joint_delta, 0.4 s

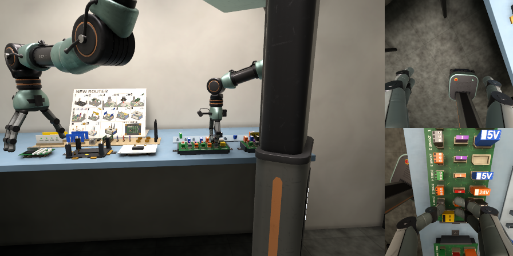R joints -33 22 105 20 -70 60, 224 -334 58, 1 0 -100, 59 -81 0, 17, tips 0 -16 142, 12 18 147, -12 18 147. L joints 24 0 69 0 -93 90, 543 240 155, 0 0 -100, 0 -100 0, 126, tips 0 75 145, 12 -74 147, -12 -74 147. Torso joints 938. Base. Camera -186 606 334, 48 -85 -21, -87 -49 -1

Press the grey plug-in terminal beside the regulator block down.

R508494466493523488507t500493505i500499500m500500500 L504497498496498501500 T498 B500500500
